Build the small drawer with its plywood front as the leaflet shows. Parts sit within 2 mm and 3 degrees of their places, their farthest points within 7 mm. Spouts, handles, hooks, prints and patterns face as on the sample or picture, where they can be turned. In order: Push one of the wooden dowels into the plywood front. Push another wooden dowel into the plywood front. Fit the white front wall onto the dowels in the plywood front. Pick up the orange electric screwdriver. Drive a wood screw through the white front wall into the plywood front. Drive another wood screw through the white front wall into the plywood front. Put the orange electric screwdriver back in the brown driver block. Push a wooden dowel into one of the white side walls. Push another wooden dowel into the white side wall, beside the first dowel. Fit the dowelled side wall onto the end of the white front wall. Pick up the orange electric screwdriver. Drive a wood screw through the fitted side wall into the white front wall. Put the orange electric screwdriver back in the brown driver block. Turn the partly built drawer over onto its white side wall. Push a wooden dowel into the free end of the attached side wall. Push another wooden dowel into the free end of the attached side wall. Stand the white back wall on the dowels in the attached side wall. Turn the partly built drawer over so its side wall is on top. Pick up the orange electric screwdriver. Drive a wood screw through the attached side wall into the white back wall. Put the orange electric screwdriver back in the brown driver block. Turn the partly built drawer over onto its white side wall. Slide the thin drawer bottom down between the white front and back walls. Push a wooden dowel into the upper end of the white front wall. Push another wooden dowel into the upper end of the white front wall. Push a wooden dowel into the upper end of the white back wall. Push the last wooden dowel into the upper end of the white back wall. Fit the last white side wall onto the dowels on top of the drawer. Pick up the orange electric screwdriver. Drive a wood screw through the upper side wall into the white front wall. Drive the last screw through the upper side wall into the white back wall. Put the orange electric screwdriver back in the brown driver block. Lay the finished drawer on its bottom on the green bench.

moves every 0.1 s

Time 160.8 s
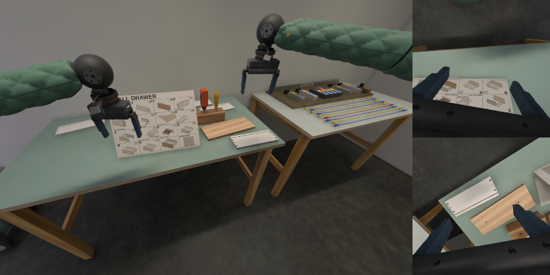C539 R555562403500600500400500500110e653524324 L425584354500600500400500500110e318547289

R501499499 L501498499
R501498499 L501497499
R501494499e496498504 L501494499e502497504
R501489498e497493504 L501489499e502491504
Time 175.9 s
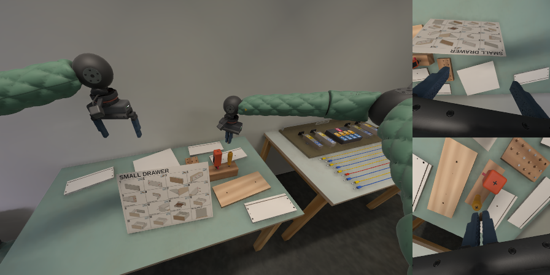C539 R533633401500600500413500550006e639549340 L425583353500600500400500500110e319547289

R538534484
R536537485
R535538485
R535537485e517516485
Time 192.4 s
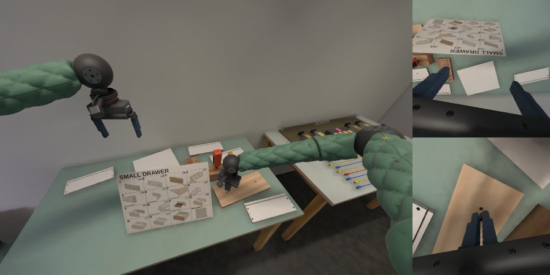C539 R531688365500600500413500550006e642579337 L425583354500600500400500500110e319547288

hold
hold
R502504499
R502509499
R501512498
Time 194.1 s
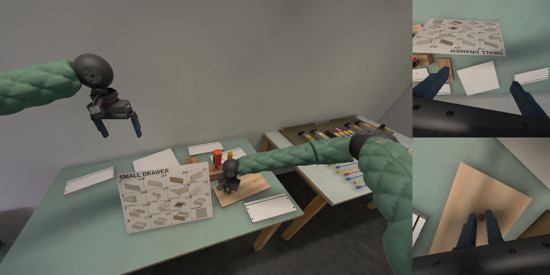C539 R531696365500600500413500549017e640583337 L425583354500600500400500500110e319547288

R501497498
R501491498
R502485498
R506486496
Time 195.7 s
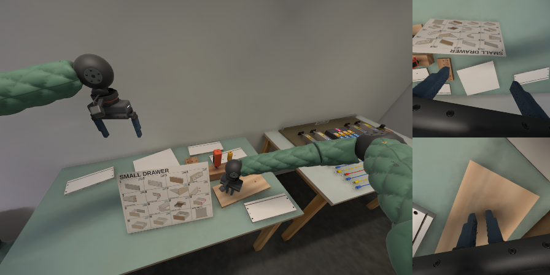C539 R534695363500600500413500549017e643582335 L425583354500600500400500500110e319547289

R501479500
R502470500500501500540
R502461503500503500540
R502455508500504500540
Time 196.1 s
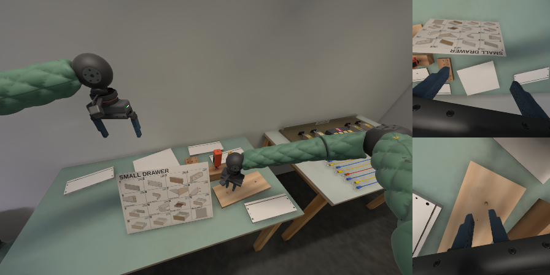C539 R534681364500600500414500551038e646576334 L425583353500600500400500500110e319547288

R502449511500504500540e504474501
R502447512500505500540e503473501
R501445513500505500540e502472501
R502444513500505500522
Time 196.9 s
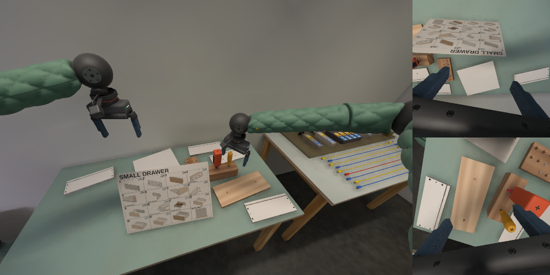C539 R535636378500600500422500563110e650552332 L425583354500600500400500500110e318546289

R504461536500508500500
R506469544500511500500
R507482549500511500500
R507491553500511500500e480498516
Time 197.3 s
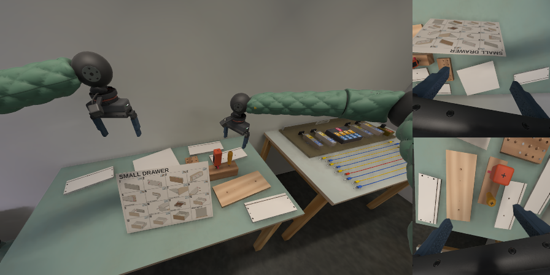C539 R538625398500600500433500574110e647547334 L425582354500600500400500500110e319546289

R506500553500511500500
R506507553501511500500
R506519548501510500500
R506529543501510500500
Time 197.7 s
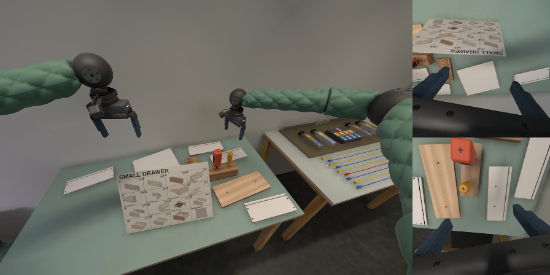C539 R540631420500600499445501584110e639550341 L425583353500600500400500500110e319547288

R506541535501508500500e474524518
R505547526501506500500
R504552519501506500500
R502554513501505500500
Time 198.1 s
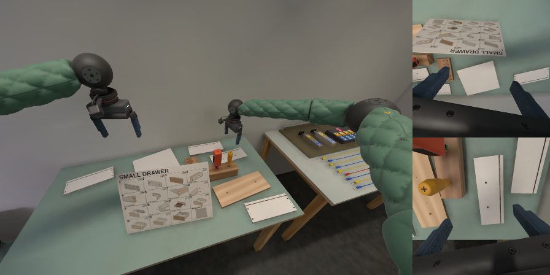C539 R541651430500600499454501589110e631559345 L425583353500600500400500500110e319546288

R502555511501505499500
R502555511501505500500
R502554512501505500500e474533510
R503554512501505500500e473533509
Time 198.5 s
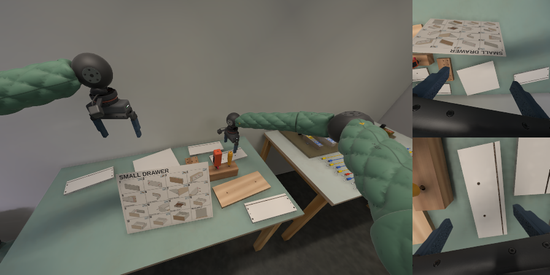C539 R542675436500600499461501592110e624572348 L425583353500600500400500500110e319547288

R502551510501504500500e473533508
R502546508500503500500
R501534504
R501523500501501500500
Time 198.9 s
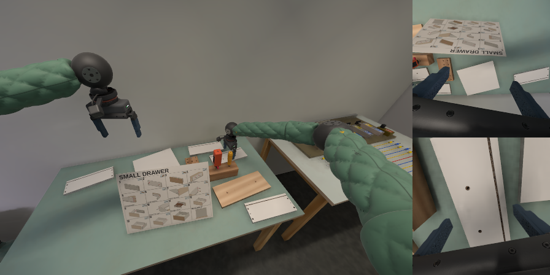C539 R542691439500600499464501593110e617583350 L425583353500600500400500500110e319546288

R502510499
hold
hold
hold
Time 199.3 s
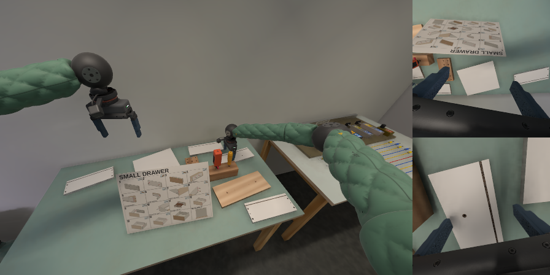C539 R542694439500600500465500594110e616584350 L425583353500600500400500500110e319546288

hold
R508499499
R516498499
R525498499
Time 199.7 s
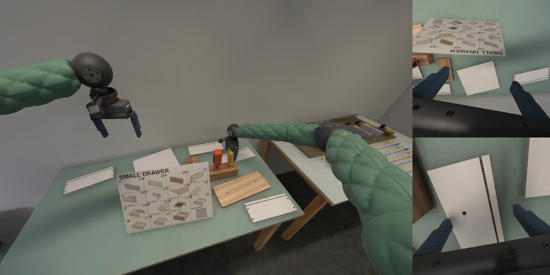C539 R547694439500600500465500594110e618584349 L425583353500600500400500500110e319546288

R529498498
R527499498
R519499499
R510499499
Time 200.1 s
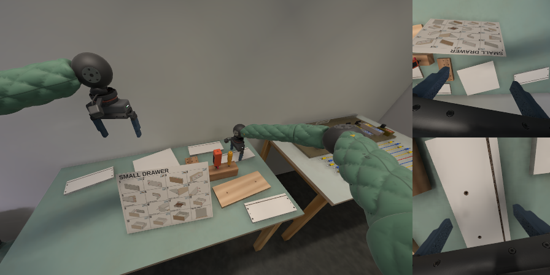C539 R555694439500600500465500594110e624584347 L425583353500600500400500500110e318546288

hold
hold
hold
hold
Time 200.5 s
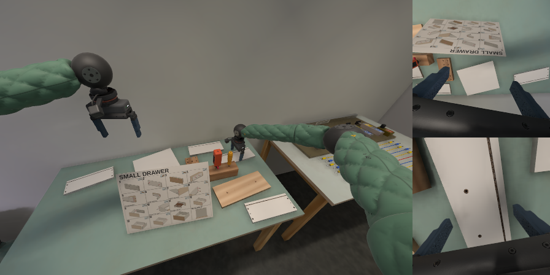C539 R556694439500600500465500594110e625584346 L425583353500600500400500500110e319546288

hold
R502501499
R502503499
R502504499
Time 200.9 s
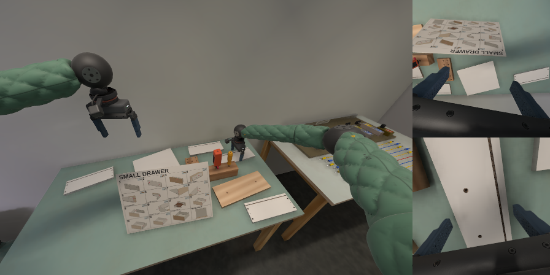C539 R556695439500600500465500594110e624584346 L425583353500600500400500500110e319546288

R502504499
R502505499
R501505499
R501504499
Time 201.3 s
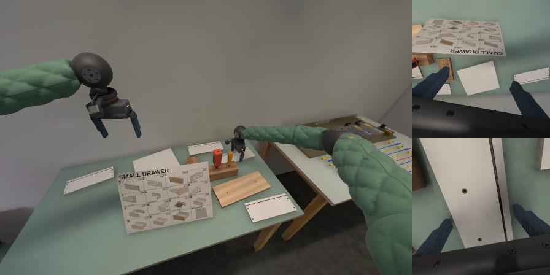C539 R557698439500600500465500594110e624586346 L425583353500600500400500500110e319546288

R501504499
R501504499
R501504499
R501503499
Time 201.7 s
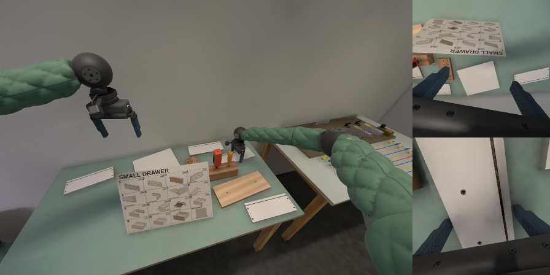C539 R557700439500600500465500594110e623587346 L425583353500600500400500500110e319546288

hold
R500499499
R500498499500499500460
R501498499500499500460
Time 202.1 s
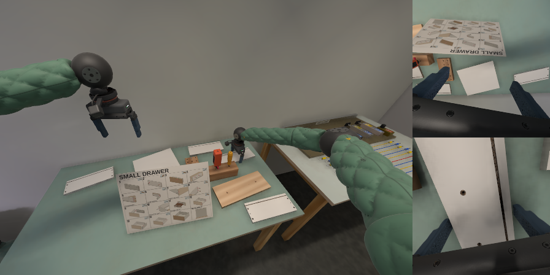C539 R557701439500600500464500593110e623587346 L425583353500600500400500500110e319546288

R501499499500500500460
R501499499500501500460
R500499499500500500490
R501499499500500501490
R501499498500500501490
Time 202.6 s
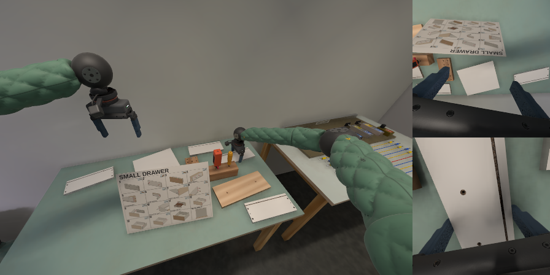C539 R557701440500600500464500593100e623588346 L425583353500600500400500500110e319546288

hold
R500499499500500500500
hold
hold
hold
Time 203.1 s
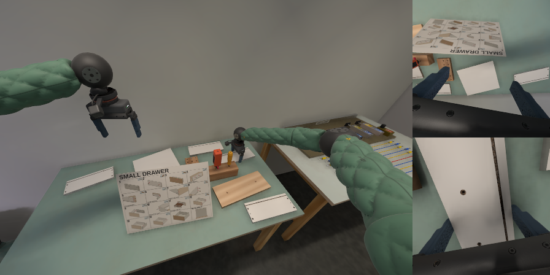C539 R557701439500600500464500593100e623588346 L425583353500600500400500500110e319546288

R501490499
R501481499
R501473499
R502470498e499488503
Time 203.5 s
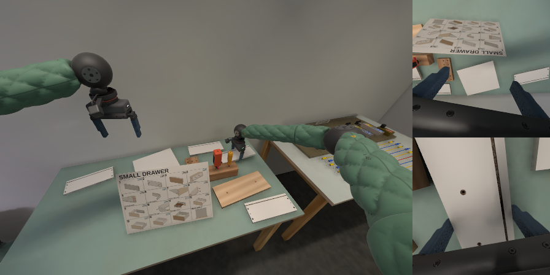C539 R557693439500600500464500593100e625584346 L425583353500600500400500500110e319546287

R501464499e499485504
R501460500e500484503
R500453499e502482502
R501445499e504478501
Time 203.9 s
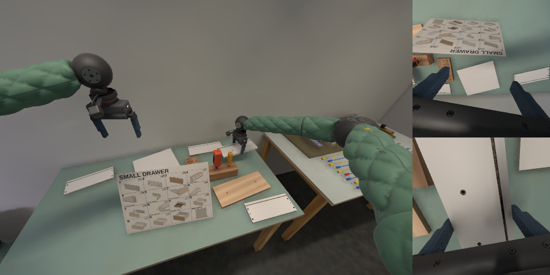C539 R557676439500600500464500593100e629575345 L425583353500600500400500500110e318547287

R501441499e503476502
R501442497e503476501
R501442491
R501446482
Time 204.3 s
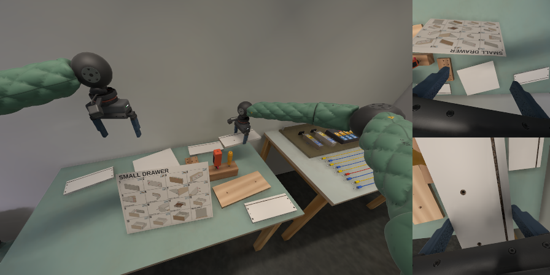C539 R557655438500600500464500593100e635563343 L425583353500600500400500500110e318546287

R501454469
R502464457
R502479448
R501489445e522496483
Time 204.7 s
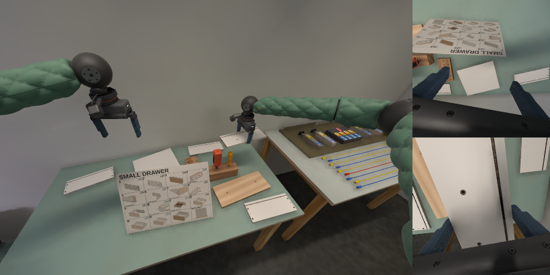C539 R557640422500600501464500593100e646555335 L425583353500600500400500500110e318546288

R501497443e520497483 Le502497505
R501499443499499500500e519500483
R500501442e518503483
R500499443e519501482 L501498499
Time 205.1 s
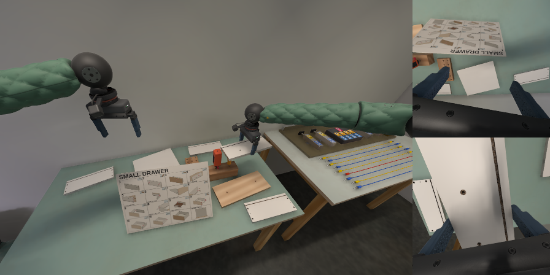C539 R556639396500600500463500593100e656553326 L425583353500600500400500500110e318546288

R501505442e517504483 Le502503506
R501512444e513507486
R500526450e510514490
R500534462e504518495 Le503501506
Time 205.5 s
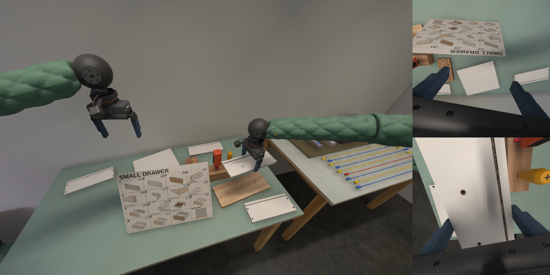C539 R556645376500600500463500593100e664556319 L425583354500600500400500500110e318547289

R501546474e500524500
R501551486e493527506
R500555493e491526509
R500555497e488526511
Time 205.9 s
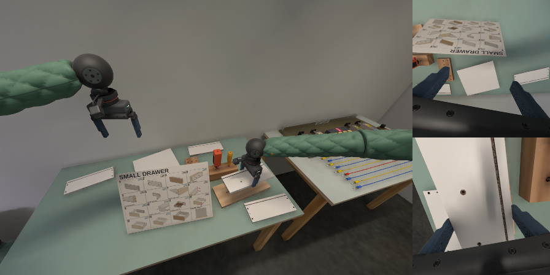C539 R556670369500600499463501593100e663566319 L425583354500600500400500500110e318547288

R500550499e488525510
R501546498501499500500e488524509
R501534498
R501522499
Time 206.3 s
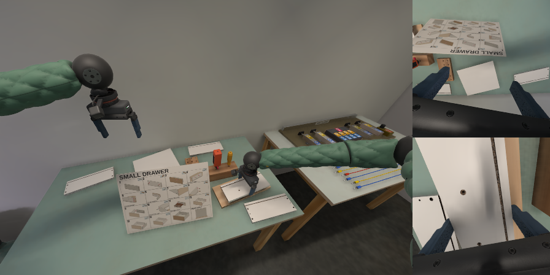C539 R556688369500600500463500593100e659575321 L425584353500600500400500500110e318547288

R500510499
hold
hold
R498500506
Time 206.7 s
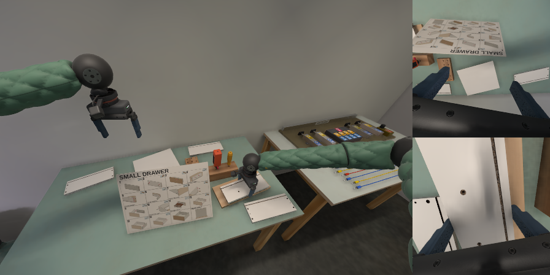C539 R556690369500600500463500593100e658577322 L425583354500600500400500500110e318547288

R495503513
R493505517
R493505518
R495505512
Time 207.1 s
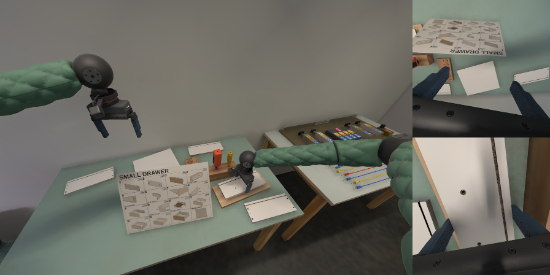C539 R553693377500600500463500593100e654579326 L425584354500600500400500500110e318547288

R498504505
R500503501
R501502500
hold
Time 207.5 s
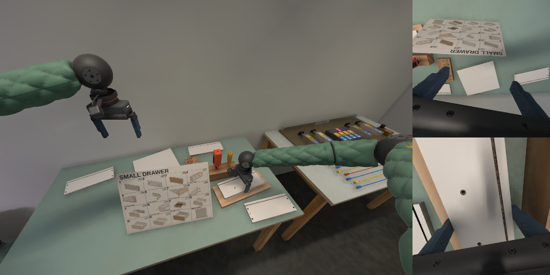C539 R553695378500600500462500593100e653580327 L425583353500600500400500500110e318547288

R501500499
hold
hold
R501501499
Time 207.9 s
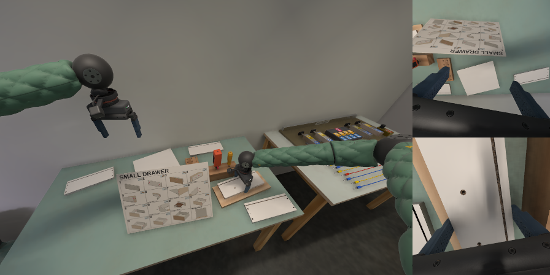C539 R553695378500600500462500593100e653580327 L425584354500600500400500500110e318547288

R501503499
R501504499
R501505499
hold
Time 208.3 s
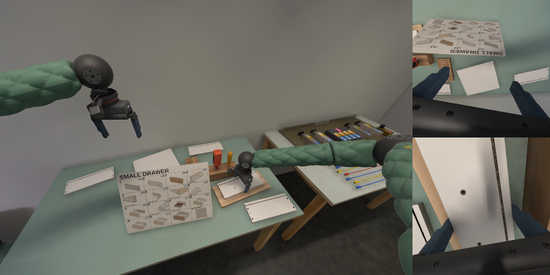C539 R553696378500600500462500593100e652581328 L425584354500600500400500500110e318547289

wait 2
R501501499
R501498499e496499504
R501497499
R501498499500500500510
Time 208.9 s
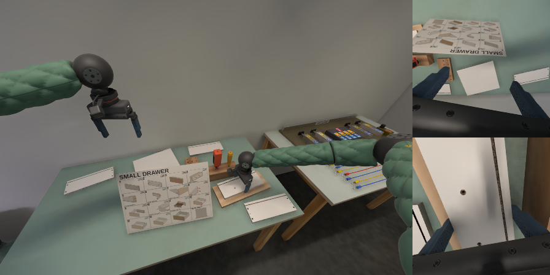C539 R553696378500600500463500593100e652580327 L425583354500600500400500500110e318547288

hold
hold
hold
R501498499
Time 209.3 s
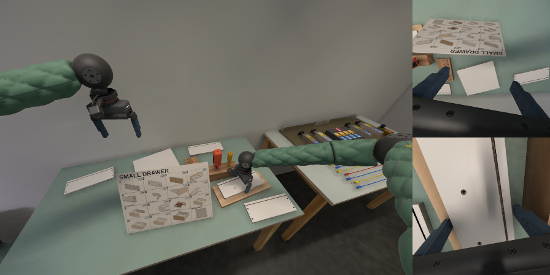C539 R553695378500600500463500593110e652580327 L425583353500600500400500500110e318547288

R501493499
R500487499
R500486499
R501489499
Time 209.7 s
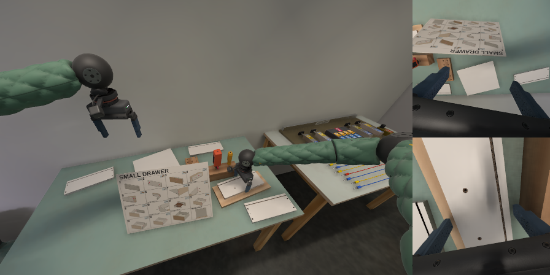C539 R553692377500600500462500593110e653578327 L425583354500600500400500500110e318547288

R501493499
hold
hold
hold
hold
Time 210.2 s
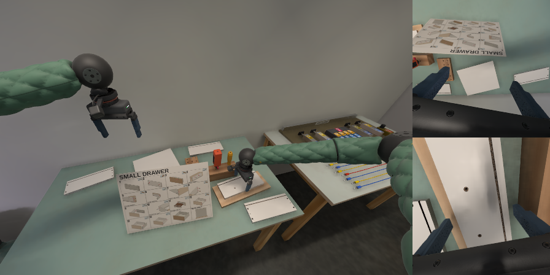C539 R553690378500600500462500593110e654577327 L425583354500600500400500500110e318547288

R501499499500500501460
R501499499500500501460
R501499499500500500460
R500499499500500500460
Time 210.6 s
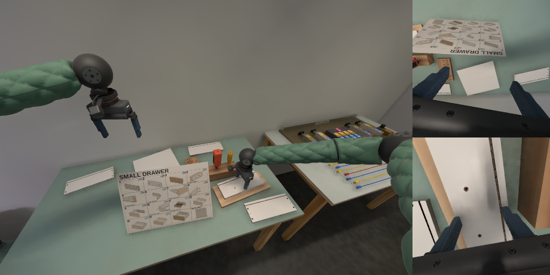C539 R553690378500600500462500593074e654577327 L425583353500600500400500500110e318547288

R500499499500500500470
hold
hold
hold
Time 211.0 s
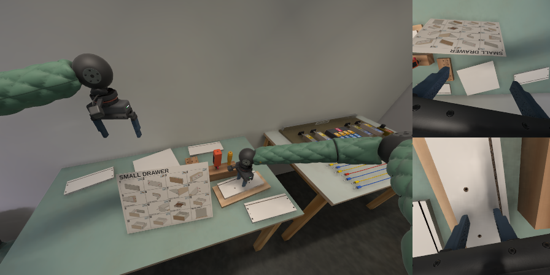C539 R553690378500600500462500593044e654577327 L425583354500600500400500500110e318547288

R502498498
R503499494
R504500490
R503504491
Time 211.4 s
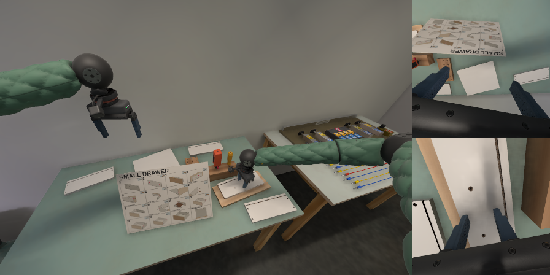C539 R554690375500600500462500593044e655577326 L425583353500600500400500500110e318547288

R503507495
R502508498
R501508499
R500508499
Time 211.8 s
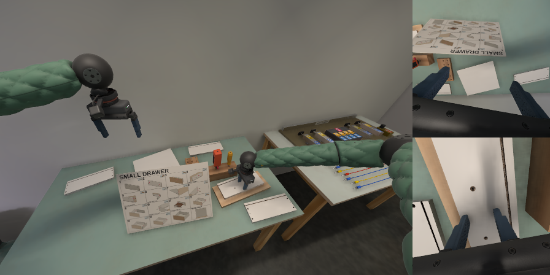C539 R554693375500600500462500593044e655579326 L425583354500600500400500500110e318547289

R500512499
R500513499
R501514499
R501515499e492507506
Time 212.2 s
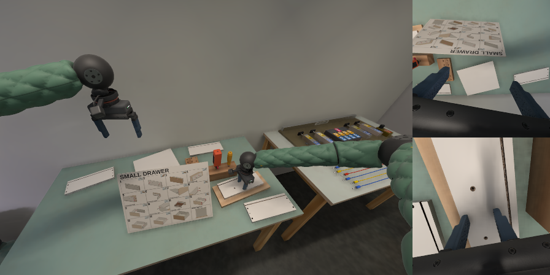C539 R554694376500600500462500593044e655580327 L425584355500600500400500499110e319547290

hold
hold
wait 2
R501517499
R500519499
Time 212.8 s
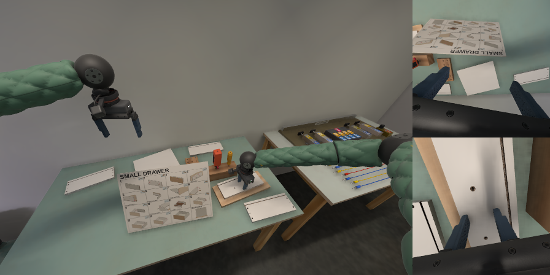C539 R554694376500600500462500593044e654579328 L425584355500600500400500500110e319547291

hold
hold
hold
R501511499 L508502503500500500460
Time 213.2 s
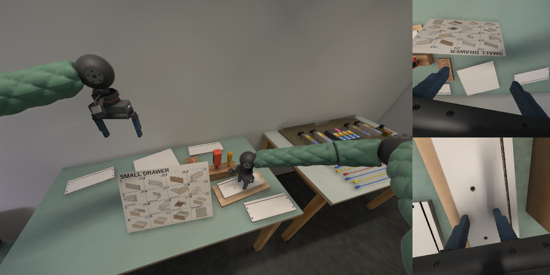C538 R554694377500600500462500593044e654579328 L425584355500600500400500500110e319547291

R501502499 L515507507500499500460
R502492499 L525513511500498500460
R504482501500500501500 L534517513500497500464
R510479502499500505500 L540519514501497500500e526502542
